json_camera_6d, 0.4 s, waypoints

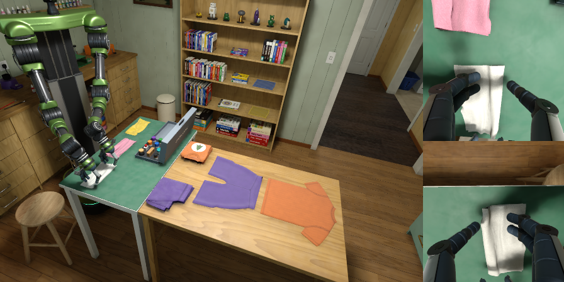R -680 220 1423, -7 81 58, -97 -20 16, 46, tips 0 -32 145, 12 31 147, -12 31 146. L -628 130 1553, -7 81 59, 94 24 -22, 45, tips 0 32 146, 12 -31 146, -12 -30 146. Base. Camera 1895, 6 -81 -58
{"right": {"position": [-0.680, 0.220, 1.423], "rotation": [-0.252, 0.553, -0.794, -0.965, -0.204, 0.165], "gripper": 0.046, "thumb": [0.000, -0.032, 0.145], "index": [0.012, 0.031, 0.147], "middle": [-0.012, 0.031, 0.146]}, "left": {"position": [-0.628, 0.130, 1.553], "rotation": [0.320, -0.538, 0.780, 0.945, 0.242, -0.220], "gripper": 0.045, "thumb": [0.000, 0.032, 0.146], "index": [0.012, -0.031, 0.146], "middle": [-0.012, -0.030, 0.146]}, "base": [0.000, 0.000, 0.000]}

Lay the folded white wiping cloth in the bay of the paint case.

{"right": {"position": [-0.678, 0.244, 1.438], "rotation": [-0.252, 0.557, -0.792, -0.964, -0.221, 0.151], "gripper": 0.046, "thumb": [0.000, -0.032, 0.145], "index": [0.012, 0.031, 0.147], "middle": [-0.012, 0.031, 0.147]}, "left": {"position": [-0.630, 0.153, 1.569], "rotation": [0.317, -0.542, 0.778, 0.944, 0.261, -0.203], "gripper": 0.046, "thumb": [0.000, 0.032, 0.146], "index": [0.012, -0.031, 0.146], "middle": [-0.012, -0.031, 0.146]}, "base": [0.000, 0.000, 0.000]}
